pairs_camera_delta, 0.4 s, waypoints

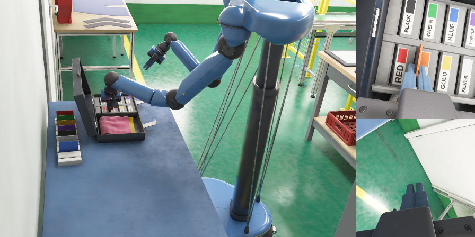R -183 -297 2414, -63 63 45, -77 -60 -23, 4. L -348 -61 2150, -17 55 82, 97 -5 23, 7. Base. Camera 1102, 8 -86 -50

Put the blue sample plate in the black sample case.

R: position x=+0 y=+0 z=+0 rotation rx=-0.1 ry=+0.0 rz=+0.0 grip=+3 | L: position x=+0 y=+1 z=+1 rotation rx=+0.1 ry=+0.1 rz=-0.1 grip=+13 | base forward=+0 left=+0 turn_left=-0.1
